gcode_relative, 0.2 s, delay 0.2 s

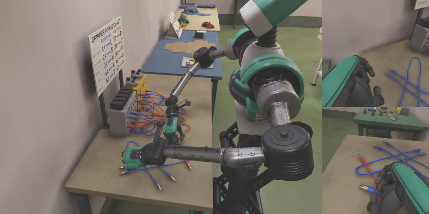R 305 14 23, -47 15 -87, 30 95 0, 12, tips 17 28 106, 18 66 107, 7 43 74, -10 40 66, -21 40 59. L 433 322 180, -1 -50 -87, -100 3 -1, 13, tips 18 -27 106, 17 -67 108, 6 -43 74, -10 -40 66, -22 -39 59. Base. Camera 232 952 818, 16 -84 -53, -98 -18 0

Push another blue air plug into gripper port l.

T1 G91 G1 X-1.3 Y0.7 Z-9.2 A0.0 B0.0 C0.0 S8.1
T1 M100 (thumb) 0.0 4.2 0.0
T1 M100 (index) 0.0 -3.3 0.1
T2 G91 G1 X0.0 Y0.0 Z0.0 A0.0 B0.0 C0.0 S13.5
